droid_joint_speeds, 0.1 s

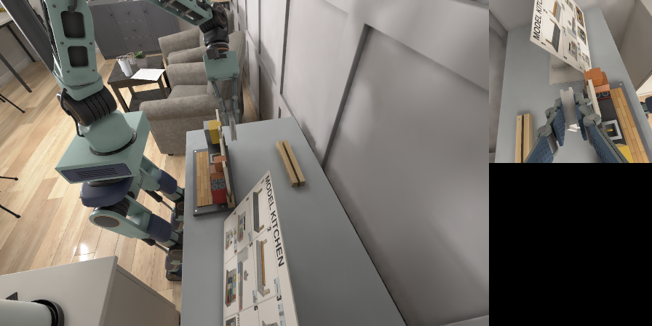R joints 40 28 70 117 -60 85 -39, 431 -55 302, 6 -62 -78, -100 -9 -1, 16. Torso joints 400. Base. Camera 429 -610 698, 4 68 -73, 99 -12 -5

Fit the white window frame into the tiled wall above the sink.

[0.00, -0.18, 0.20, 0.22, 0.30, 0.00, 0.27, 0.99, 0.004, 0.000, 0.000, 0.00]
